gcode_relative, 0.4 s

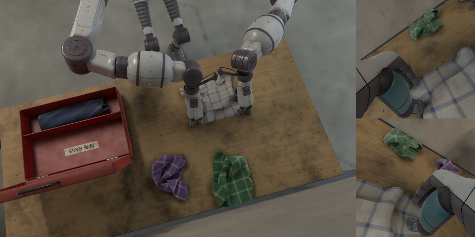R 813 -34 822, -3 0 -100, 95 -31 -3, 37, tips 22 30 153, 30 86 155, 6 87 154. L 828 178 821, -3 0 -100, -100 1 3, 36, tips 21 -30 153, 30 -86 154, 6 -86 154. Base. Camera 1165 -187 2020, -29 6 -96, 30 95 -4

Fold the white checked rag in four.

T1 G91 G1 X-0.2 Y0.0 Z-3.8 A0.0 B0.0 C0.0 S36.4
T2 G91 G1 X0.0 Y0.1 Z-2.5 A0.0 B0.0 C0.0 S36.3
T2 M100 (index) 0.0 0.2 0.9
T2 M100 (middle) -1.1 -0.2 0.6
